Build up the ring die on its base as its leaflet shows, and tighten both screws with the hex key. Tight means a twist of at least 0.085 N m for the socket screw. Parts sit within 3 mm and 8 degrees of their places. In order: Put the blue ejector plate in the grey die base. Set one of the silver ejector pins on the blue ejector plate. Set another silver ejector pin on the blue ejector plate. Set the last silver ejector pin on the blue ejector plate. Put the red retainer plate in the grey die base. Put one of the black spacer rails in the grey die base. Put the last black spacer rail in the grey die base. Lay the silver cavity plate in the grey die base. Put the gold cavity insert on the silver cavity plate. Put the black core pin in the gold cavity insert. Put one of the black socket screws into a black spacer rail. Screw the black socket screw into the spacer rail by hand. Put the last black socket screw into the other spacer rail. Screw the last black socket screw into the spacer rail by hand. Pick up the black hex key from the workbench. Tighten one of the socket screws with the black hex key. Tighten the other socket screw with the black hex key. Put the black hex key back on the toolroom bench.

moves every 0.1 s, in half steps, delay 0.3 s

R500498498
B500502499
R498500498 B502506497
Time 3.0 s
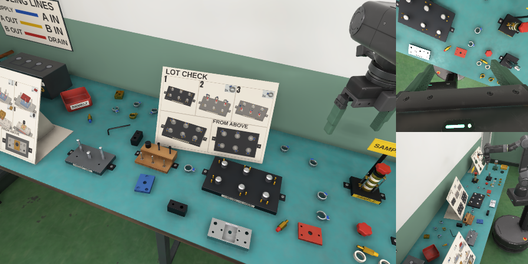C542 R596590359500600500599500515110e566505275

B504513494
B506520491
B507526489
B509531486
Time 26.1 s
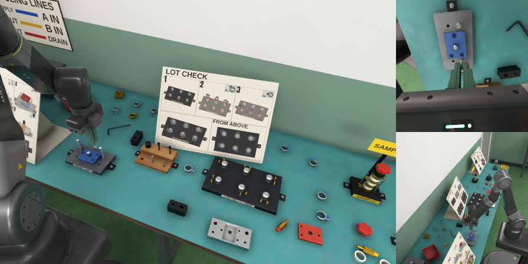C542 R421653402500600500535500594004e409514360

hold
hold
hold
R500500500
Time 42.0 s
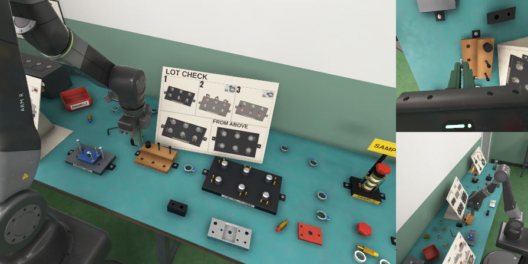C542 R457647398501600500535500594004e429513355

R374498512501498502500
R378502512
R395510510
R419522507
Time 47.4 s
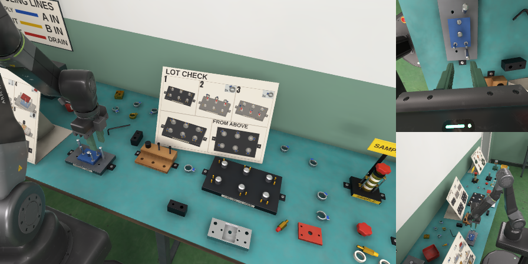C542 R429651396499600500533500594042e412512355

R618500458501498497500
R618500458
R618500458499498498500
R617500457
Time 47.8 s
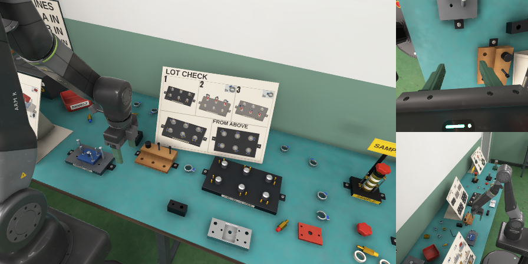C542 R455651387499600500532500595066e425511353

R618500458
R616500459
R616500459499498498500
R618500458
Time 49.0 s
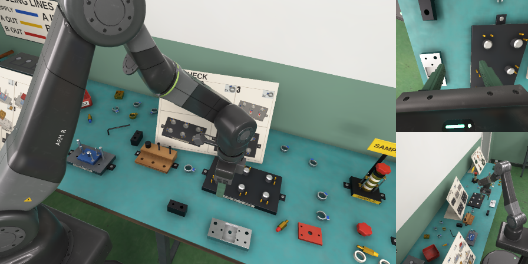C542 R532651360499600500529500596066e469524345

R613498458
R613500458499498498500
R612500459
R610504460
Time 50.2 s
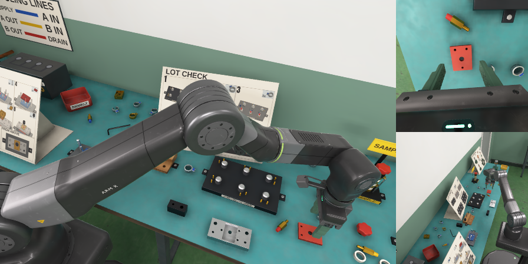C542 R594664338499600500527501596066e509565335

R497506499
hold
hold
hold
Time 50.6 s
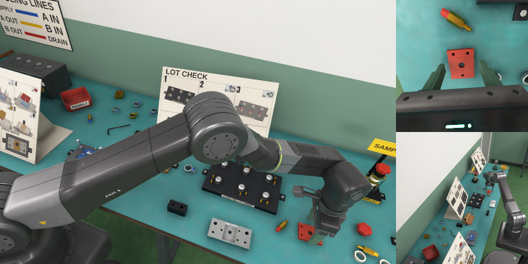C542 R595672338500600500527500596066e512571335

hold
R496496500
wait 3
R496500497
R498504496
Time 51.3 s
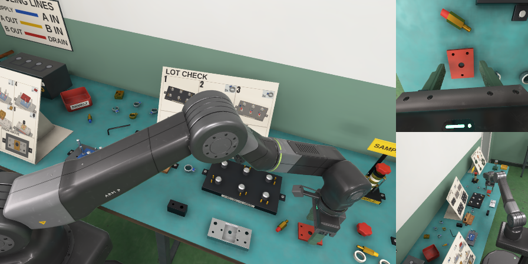C542 R594672338500600500527500596066e511571335

R501506497
R501508497
R499506498
R499506498
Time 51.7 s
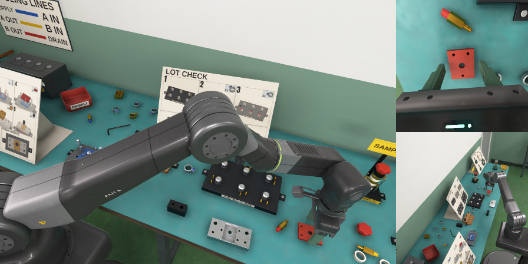C542 R595673338500600500527500596066e512571335

R497508499
R497510499
R497506499
hold
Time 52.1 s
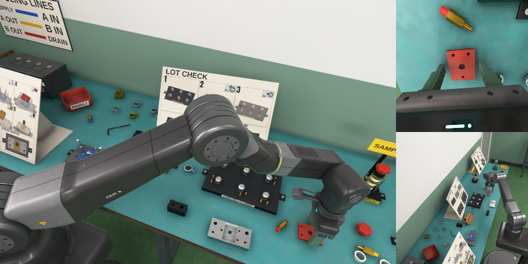C542 R595675337500600500527500596066e512573335

hold
R497498499500500500460
R497498499500500500460
R497498499500500500460
hold
R499498498502500499460
R499498498502500499490
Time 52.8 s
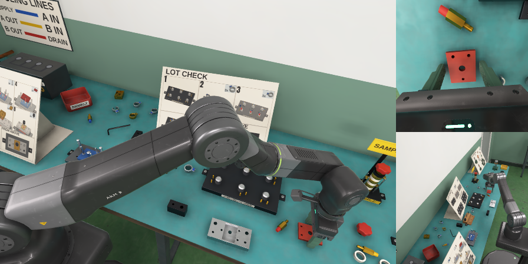C542 R595676337500600500527500596066e513574335

R499498498500500500490
R497498499500500500490
hold
R497498499
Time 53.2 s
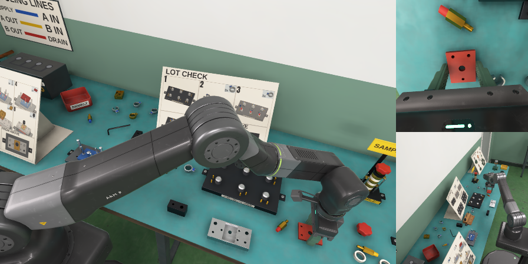C542 R595676337500600500527500596052e513574335

hold
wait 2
R497474499
R496448500500502500500
R490430503500504500500
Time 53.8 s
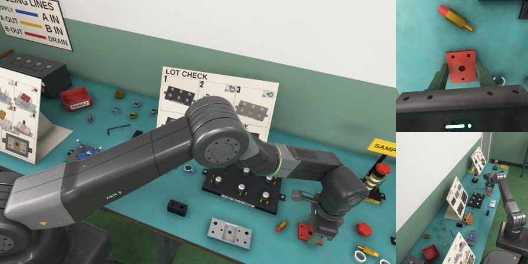C542 R595676337500600500527500596052e513574335

R482430505500508500500
R469434509500514500500
R454442514500522500500
R427454523500536500500
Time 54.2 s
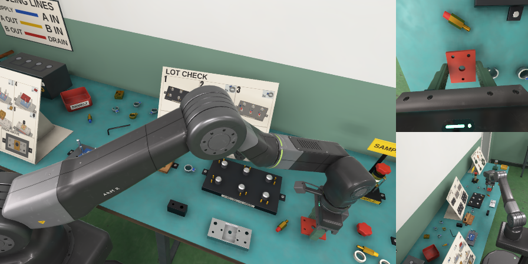C542 R594666338500600500529500596052e510568335

R404466531500548500500
R387478539500556500500
R381490540500560500500
R379494541501560502500
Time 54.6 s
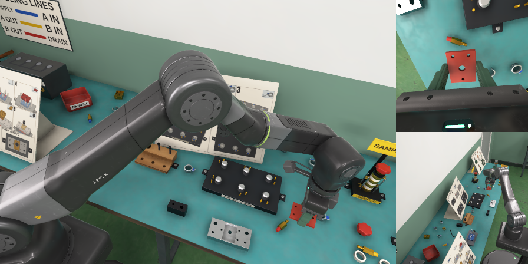C542 R581655342500600500549500587052e502553336

R377494540501562502500
R377494540498562501500
R378494542498562501500
R378494542501562502500
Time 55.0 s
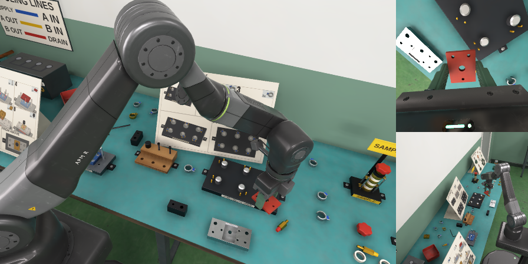C542 R556653351500600500582499557052e487536340

R379494541501562502500
R379494541501560502500
R378494542500560500500
R378494542500562500500
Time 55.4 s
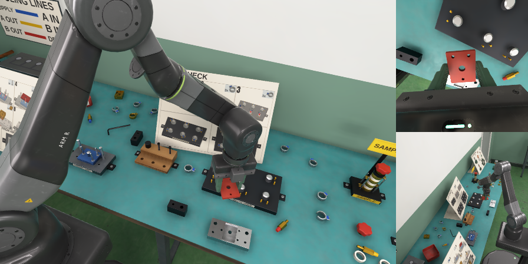C542 R529652361500600500599500513052e471525344

R378494542501562502500
R379496541503562501500
R379496541501562502500
R378494542501562502500
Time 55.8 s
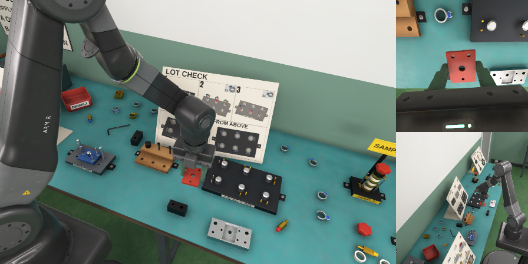C542 R503652370500600499594499467052e456518348

R378494543500562500500
R378496542501562502500
R378496542501562502500
R378494543501562502500
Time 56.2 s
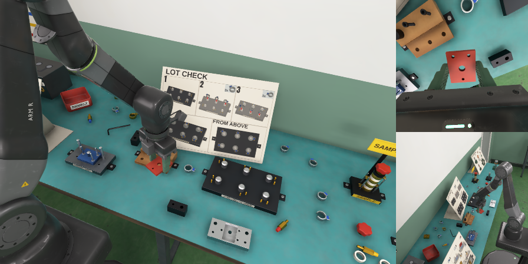C542 R476651379501600500569499428052e440513350

R378494543501562502500
R380496542501562502500
R380496542501560502500
R383498543501558502500
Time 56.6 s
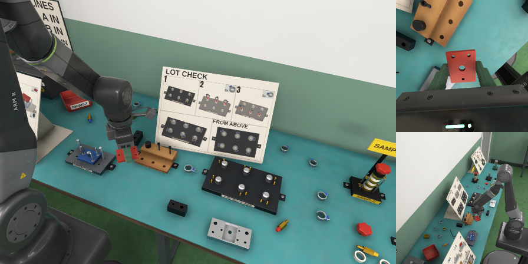C542 R450650388501600499529499404052e425511352

R390502540501556502500
R414510530501544502500
R442520523501530502500
R471528513501516502500
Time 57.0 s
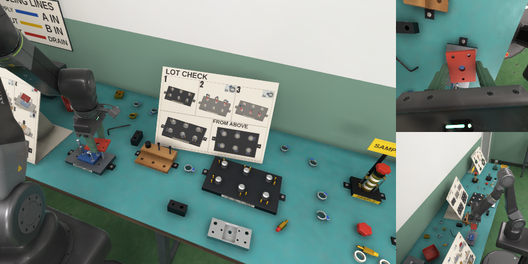C542 R424650397501600499484500401052e412511354

R491532505
R500524500
R502514499
hold
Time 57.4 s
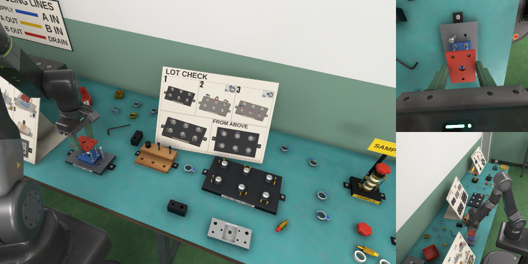C542 R413656401500600500465500406052e405514359

R502500499
hold
hold
hold
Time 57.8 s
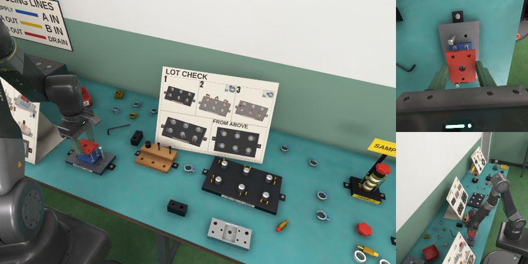C542 R414659401500600500465500406052e404516363

hold
hold
R503498496
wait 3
R502500499
R502502499
R502504499
R499506498
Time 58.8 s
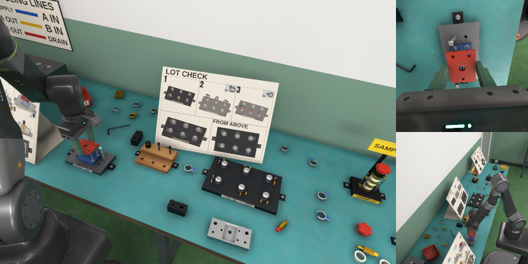C542 R414659401500600500465500406052e404516363

R499508498
R501508497
R501508497
R501510497
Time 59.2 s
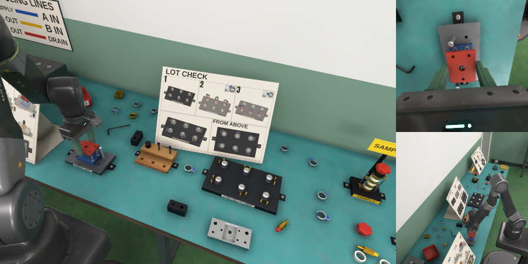C542 R414660401500600500465500406052e404517365

R502510499
R500508500
R500508500
R501508497
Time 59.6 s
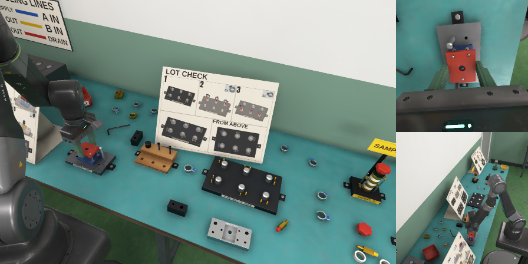C542 R414663401500600500465500406052e404518367

R501508497
R501508497
R499510498
R501510497
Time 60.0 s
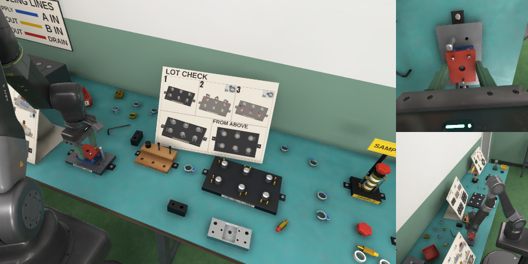C542 R414665401500600500465500406052e403520370

R501508497
R499508498
R499506498
R501506497
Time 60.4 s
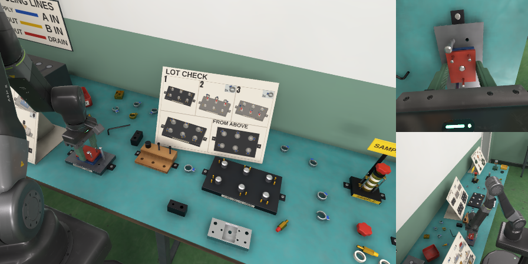C542 R414668401500600500465500406052e403522372

hold
R501498497
hold
hold
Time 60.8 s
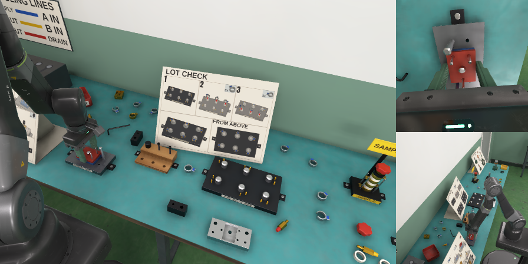C542 R414669401500600500465500406052e402523374

hold
hold
hold
R499498498500500500516
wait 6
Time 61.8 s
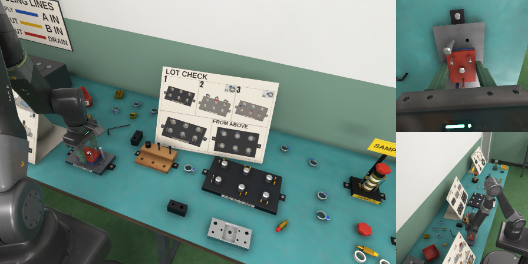C542 R414669401500600500465500406052e402523374

hold
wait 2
R501476497
R501452497
R503440496
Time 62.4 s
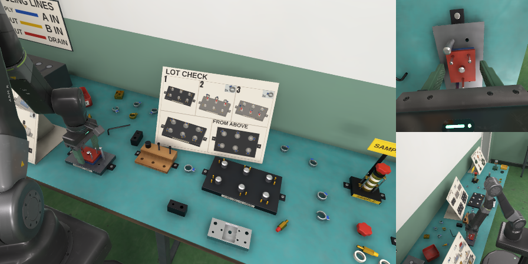C542 R414669401500600500465500406068e402523374

R508442494500496500500
R524452486500488500500
R541462475500478500504
R565474460500464500500
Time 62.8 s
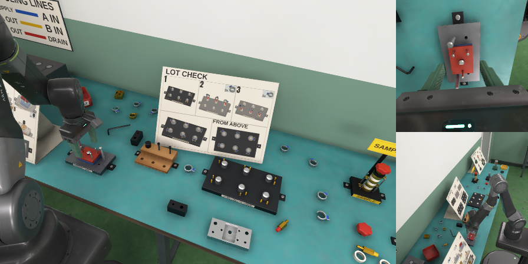C542 R414659401500600500466500406068e404517365

R585484451500452500500
R597494444500446500500
R604498439499442498500
R605500438499442498500
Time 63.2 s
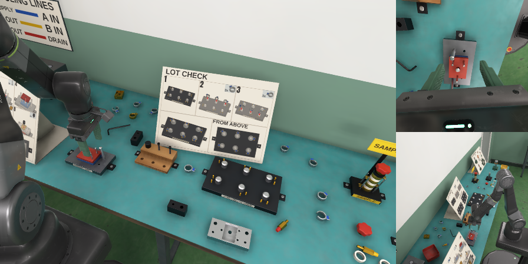C542 R425652394500600500487500401071e410512355

R607500437499442498500
R607500437499440498500
R605500438499440498500
R605500438499440498500
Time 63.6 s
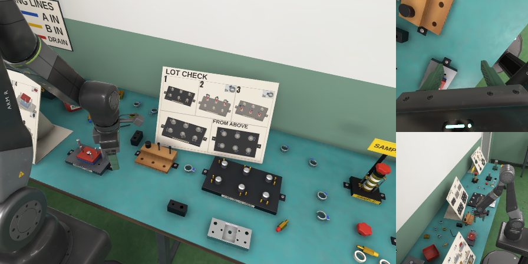C542 R447651381499600500529500404072e422510350

R607500437501440497500
R607502437501442497500
R603506442498444496500
R588516449498450496500
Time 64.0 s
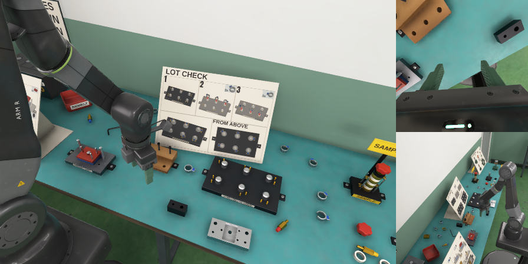C542 R470651368499600500568501427072e434510345

R569528459499460498500
R543540474499476498500
R521550489499488498500
R507550496
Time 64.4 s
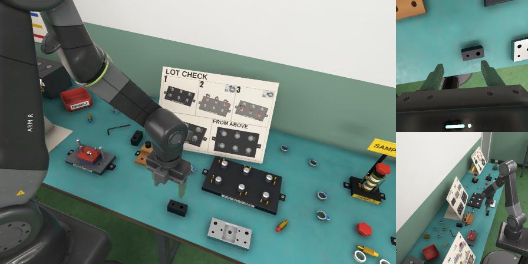C542 R489653357499600501590501456072e448513342

R502542499
R497524499
R498508501499500498500
hold
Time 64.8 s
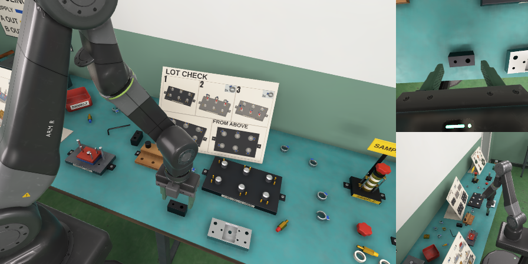C542 R495664353499600500594501467072e460519347

hold
hold
hold
R497498499
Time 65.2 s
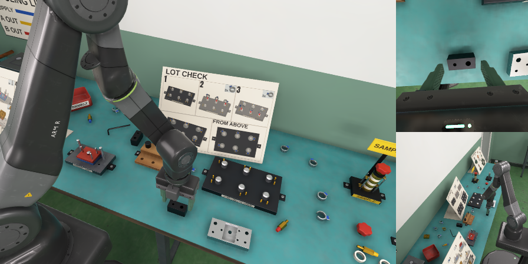C542 R495666353500600500594500467072e462521349

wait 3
R498502501
R498506501
R497508499
R497508499
R497510499500498500500
R498510501
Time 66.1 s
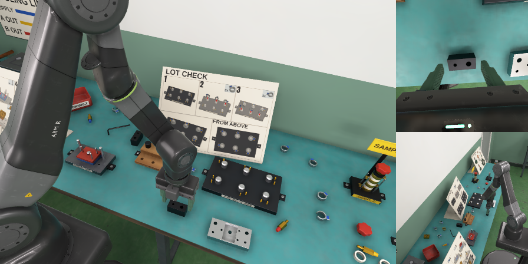C542 R495667354500600500594500467072e463522349

R498510501
R497508499
R499508498
R499510498
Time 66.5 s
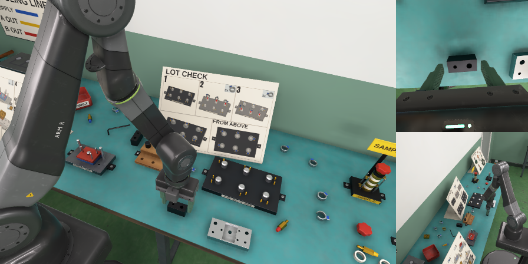C542 R495669354500600500595500468072e464523351

R497510499
R497510499
R498508501
R500508500
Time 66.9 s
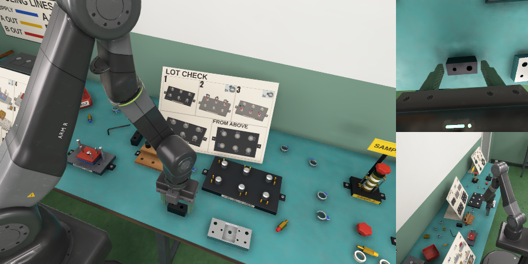C542 R495672354500600500595500468072e466525352

hold
hold
hold
R497500499500500500460
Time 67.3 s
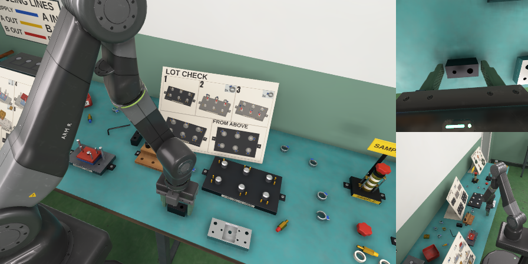C542 R495674354500600500595500468072e468527353

R497500499500500500460
R497498499500500500460
R497498499500500500460
R497500499500500500490
R498498501500500500490
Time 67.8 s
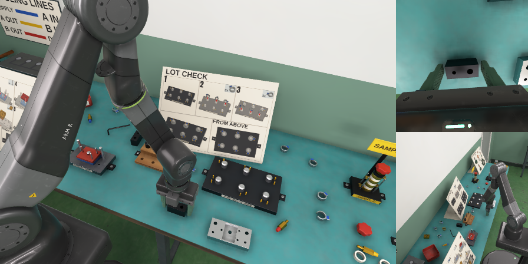C542 R495674354500600500595500468072e468527353

R498498501500500500490
hold
hold
hold
hold
